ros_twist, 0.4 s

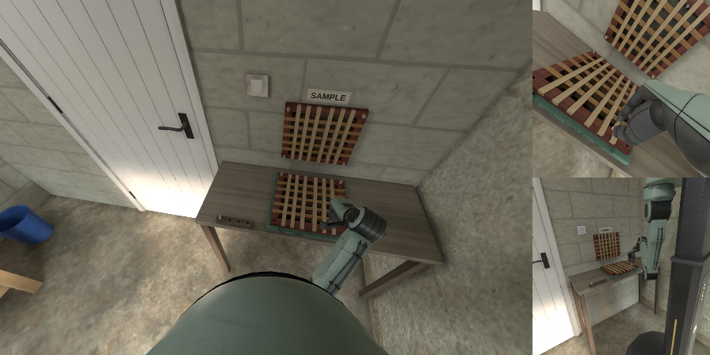R 489 -242 102, 2 1 -100, 99 -10 2, 0, tips 19 43 148, 22 69 150, 8 54 76, -14 51 67. Base. Head 1 49. Camera 108 2 796, 65 1 -76, 2 -100 0

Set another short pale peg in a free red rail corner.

twist: {linear: {x: -0.015, y: -0.144, z: -0.046}, angular: {x: -0.01, y: 0.01, z: -0.11}}
gripper: {position: 0.000}
thumb: {thumb_x: 0.000, thumb_y: 0.000, thumb_z: 0.000}
index: {index_x: 0.000, index_y: 0.000, index_z: 0.000}
middle: {middle_x: 0.000, middle_y: 0.000, middle_z: 0.000}
ring: {ring_x: 0.000, ring_y: 0.000, ring_z: 0.000}
cmd_vel: {linear: {x: 0.000, y: 0.000}, angular: {z: 0.000}}
head: {pan: 0.00, tilt: 0.00}
